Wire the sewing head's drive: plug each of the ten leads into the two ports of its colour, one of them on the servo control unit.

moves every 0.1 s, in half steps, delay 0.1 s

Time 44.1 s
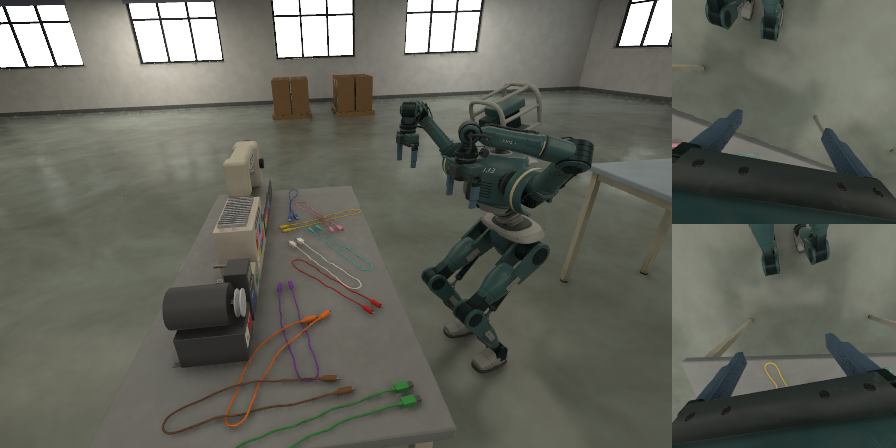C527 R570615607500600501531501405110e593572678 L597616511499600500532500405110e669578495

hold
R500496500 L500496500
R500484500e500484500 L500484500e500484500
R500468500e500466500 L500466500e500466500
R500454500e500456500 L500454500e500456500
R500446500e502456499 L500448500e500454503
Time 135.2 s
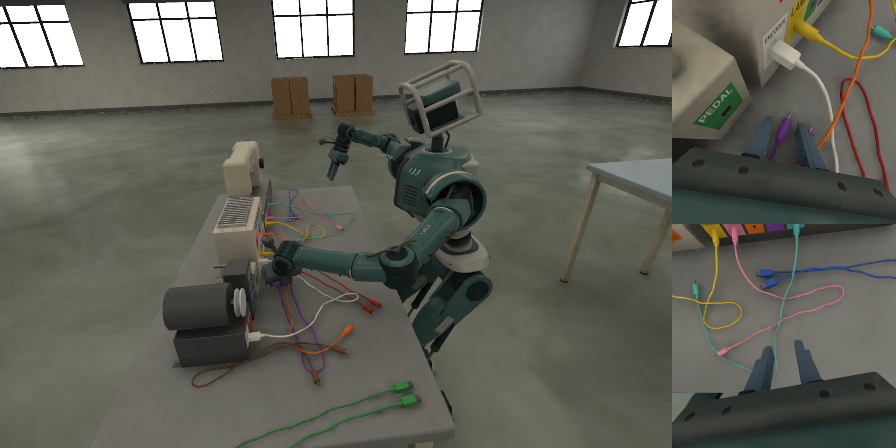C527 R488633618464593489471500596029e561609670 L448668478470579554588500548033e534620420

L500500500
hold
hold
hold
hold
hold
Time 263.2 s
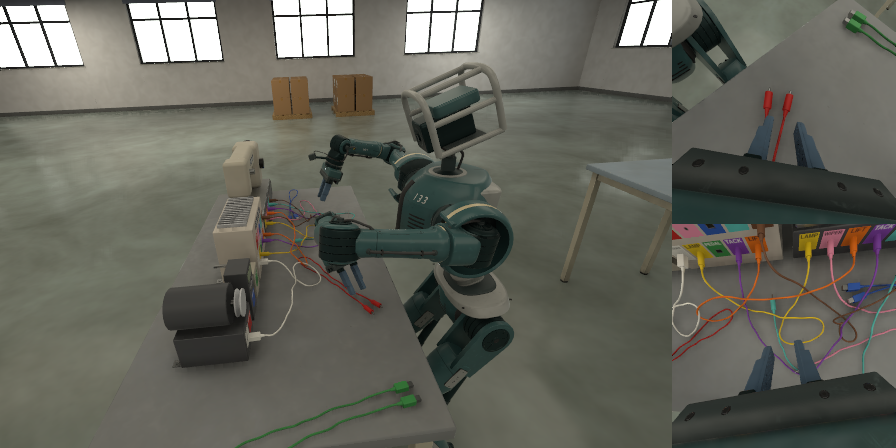C527 R481633560464593489471500596029e557604612 L512662453539579452423499437030e500595409

hold
L500500500
L502500499500500500494
L506502492
L511506479500502497500
L519512464500506497500
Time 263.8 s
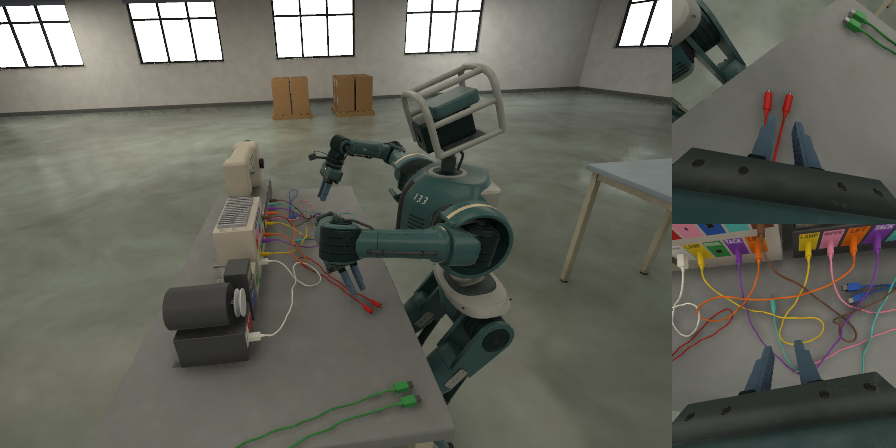C527 R481633560464593489471500596029e557604612 L513662452538579452423499437024e500595408

L525520456502508499500
L524530463500506500500
L514534477500504500500
L505526490
L502514496500500500477
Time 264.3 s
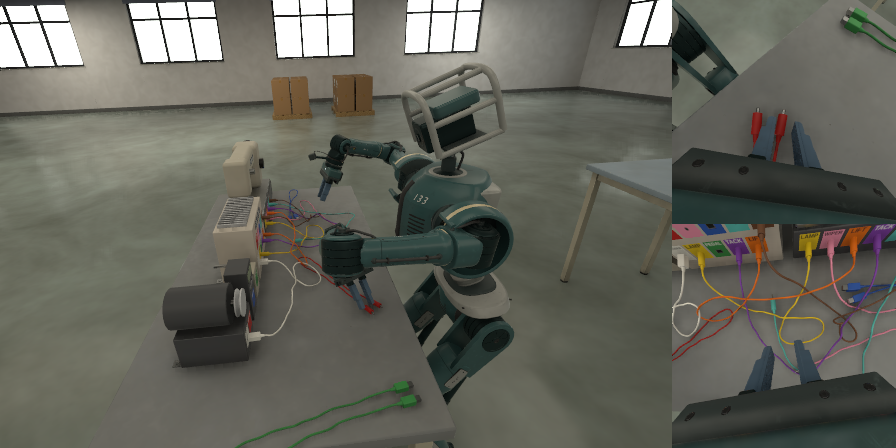C527 R481633560464593489471500596029e557604612 L518668443537579450419500441024e501598401

hold
hold
hold
hold
L498490501
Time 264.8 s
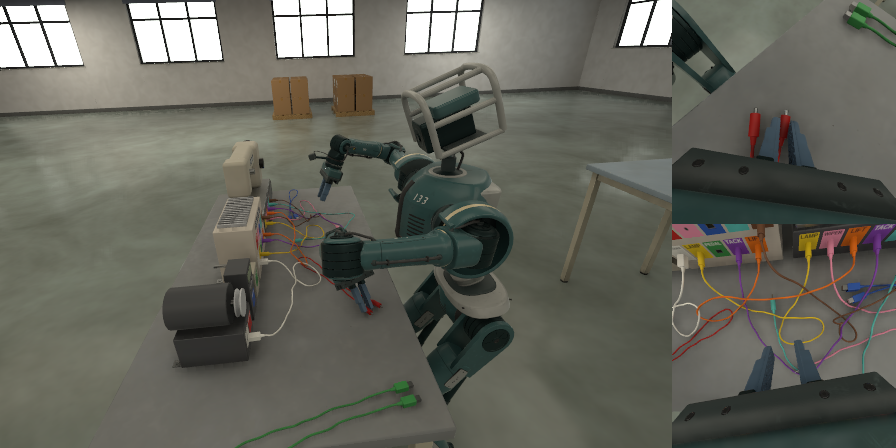C527 R481633560464593489471500596029e557604612 L518670442537579450419500441013e501599400

L497478500500496500500
L492460497500482500500
L482446495500466500500e513468470
L474448491500444500500e520472456
L469456490499428498500e525480446
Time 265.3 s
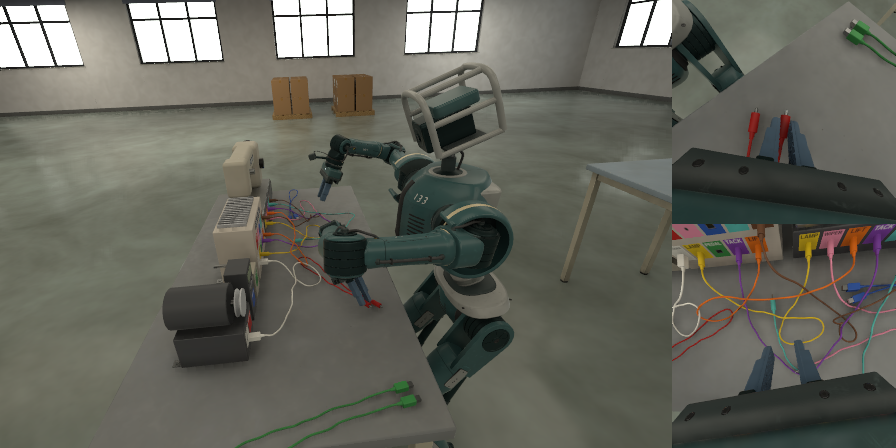C527 R481633560464593489471500596029e557604612 L516662442543579456428500431013e503595396

L467466489499422498500
L464472492500420500500
L464480492500420500500
L462484491497418500500e538494443
L462488491497418500500e542490445
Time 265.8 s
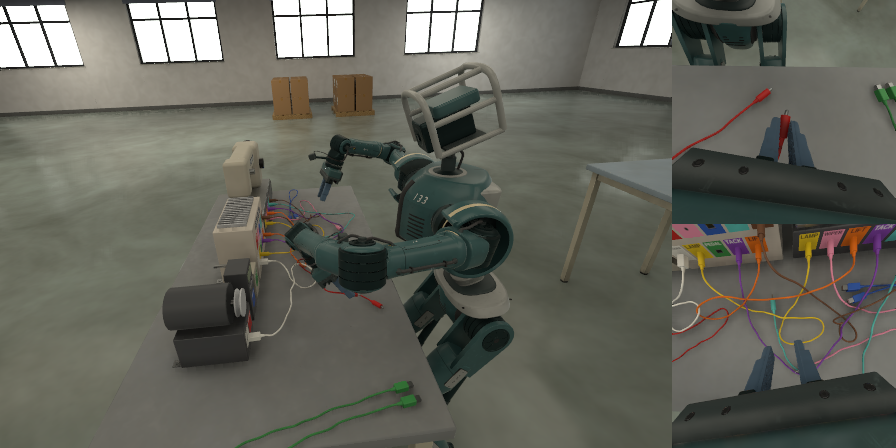C527 R481633560464593489471500596029e557604612 L507652440562579496493500400013e511592380

L462490491500418500500
L462492491500418500500
L461494489498418501500
L461496489498416501500e559494448
L461498489500416500500e560492453
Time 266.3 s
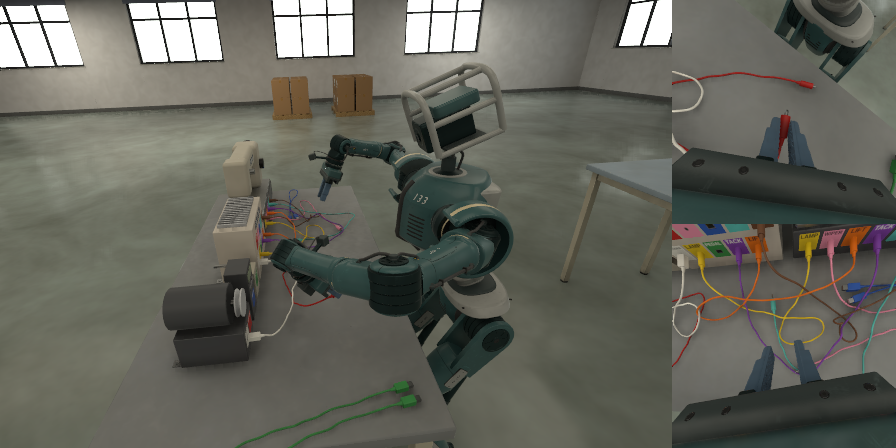C527 R481633560464593489471500596029e557604612 L496650437547579540566499425013e524592364

L461498489500416500500
L460500488500416500500
L460500488498414501500
L461502486498416501500e548484479
L460502485500418500500e538474488
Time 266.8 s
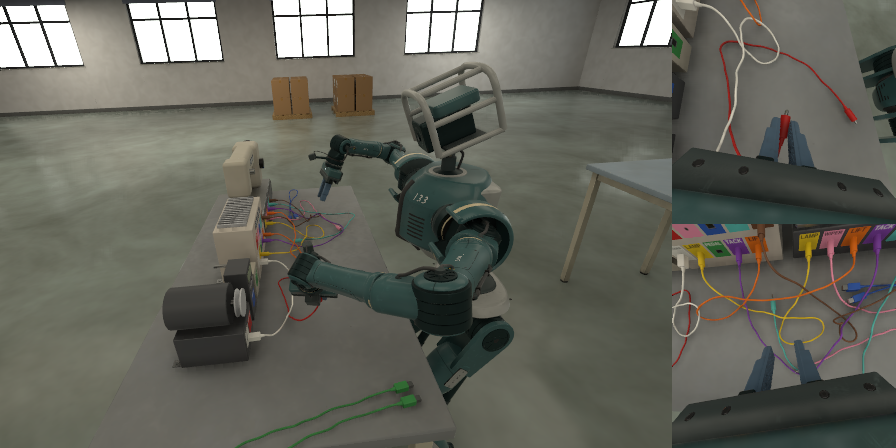C527 R481633560464593489471500596029e557604612 L484650434498579561600500504013e543590352

L460504485500420500500
L464506486500428500500
L469504490500438500500e496466511
L474506488502444499500e492482509
L474510488500444497500e483506507
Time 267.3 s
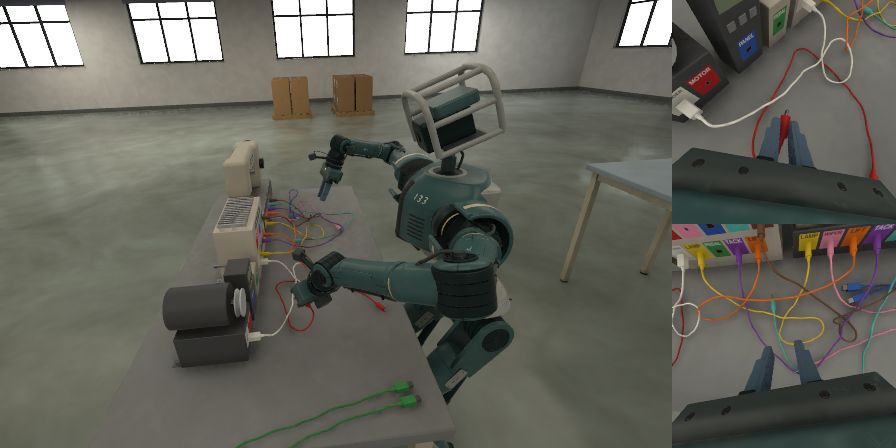C527 R481633560464593489471500596029e557604612 L475651430460579546576500565013e545582353

L470510487499442498500e476530503
L466512485500438500500e467538505
L460516482500430500500e452526518
L456520480498424501500e437512534
L453522483498430501500e432510544
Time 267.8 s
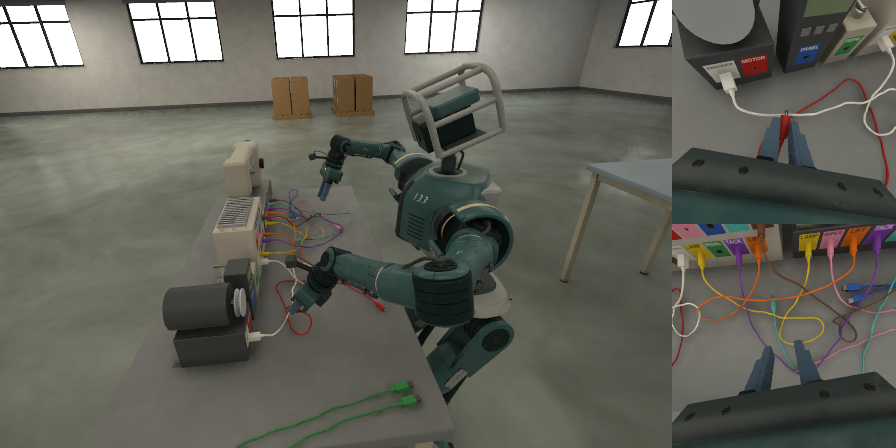C527 R481633560464593489471500596029e557604612 L467654426443580520533500594013e537588356

L456522486501442502500e439508546
L460520488501462502500
L465518491500482500500
L478512496500494500500
L490506498500498500500
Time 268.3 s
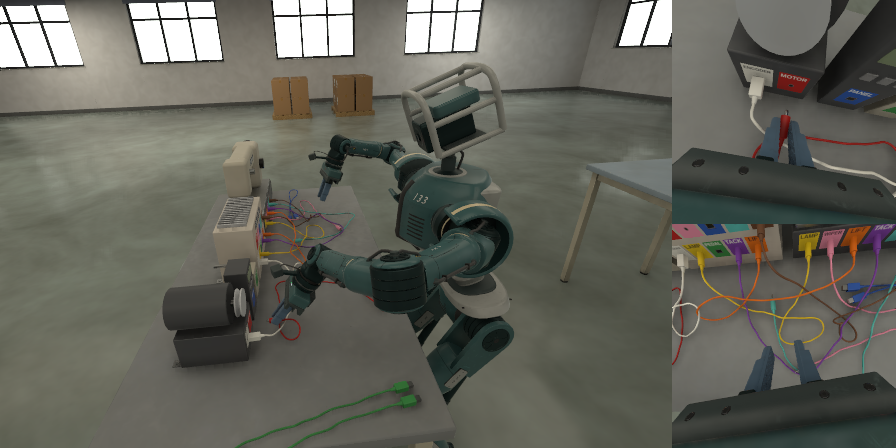C527 R481633560464593489471500596029e557604612 L455660423439579493488500599013e523591366

hold
hold
hold
hold
hold
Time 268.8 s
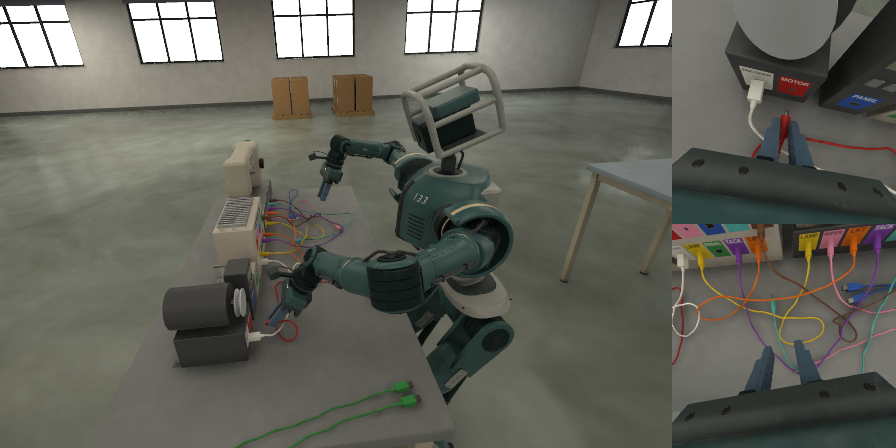C527 R481633560464593489471500596029e557604612 L454661422439579492488500599013e522591366

L493500501
L484498500500498500500
L470500500
L463500498
L470500497
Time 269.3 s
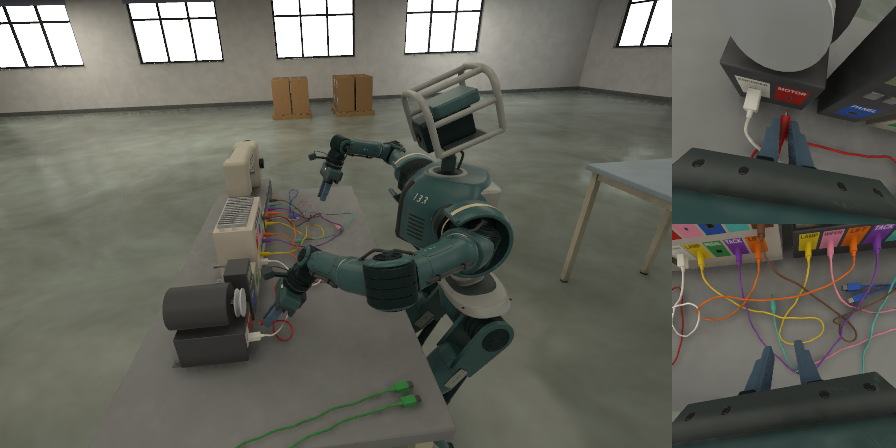C527 R481633560464593489471500596029e557604612 L449660422439579492487500599013e521591368

L483500499
L487500498
L487500498
L487500498e495494507
L482500497
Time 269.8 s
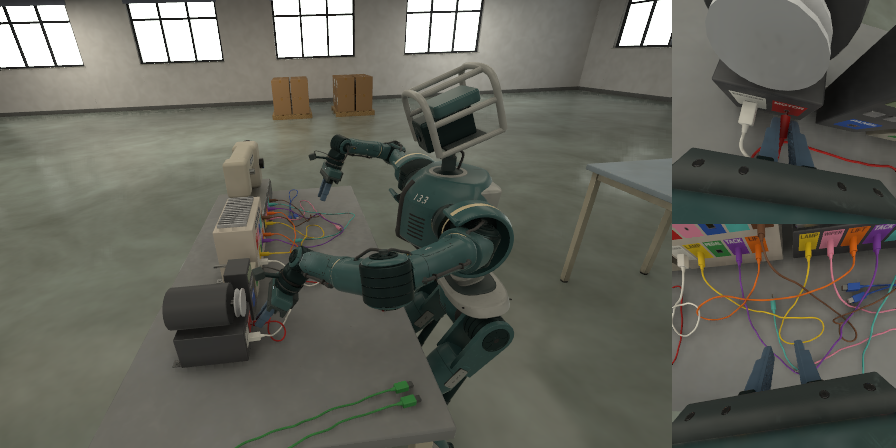C527 R482633560464592489471500596029e557604612 L445660422440580492487500599013e519592369

L476500497500498503500
L472500495
L473502497
L473502497
hold
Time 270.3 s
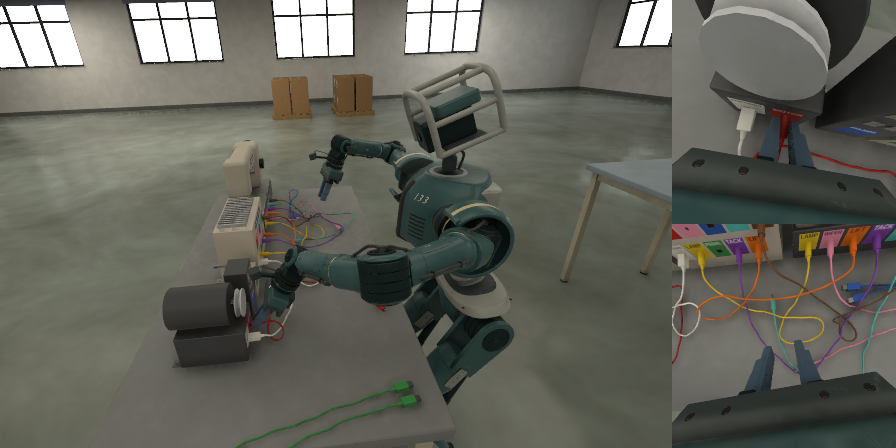C527 R482633560463592489471500596029e557604612 L443660422441580491486500599013e518591371

L478502496
L490502498
L500502500
L503502500
hold
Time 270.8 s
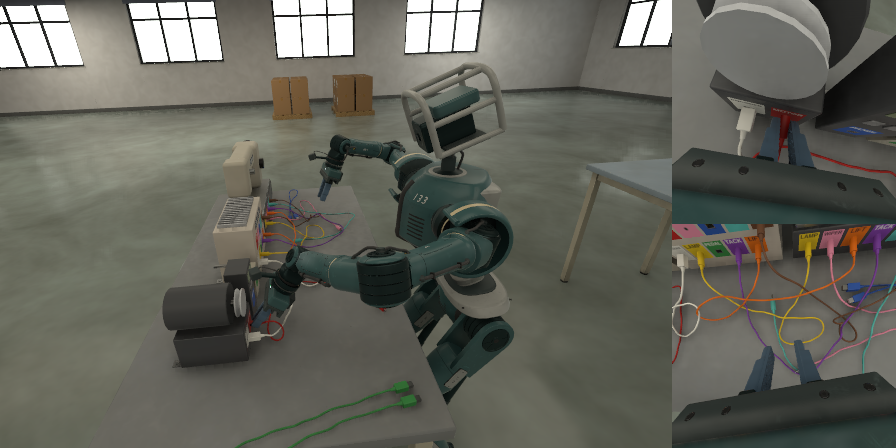C527 R481633560464593489471500596029e557604612 L443660422439579491486500599013e519591370

hold
L501502502500500500517
hold
hold
hold
L502496499
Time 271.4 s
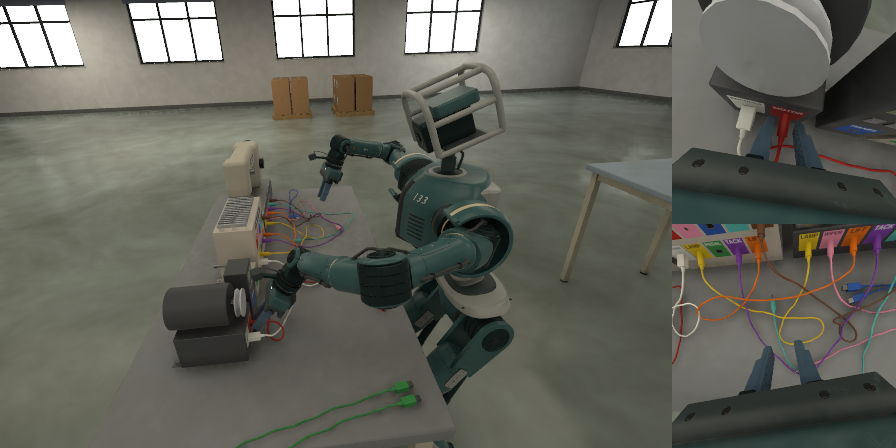C527 R481633560464593489471500596029e557604612 L444661422439579491486500599030e519592370

L506492500
L513484499500502500500
L533468492500512500500
L554456482500526500512
L567462470500542500500e589484432
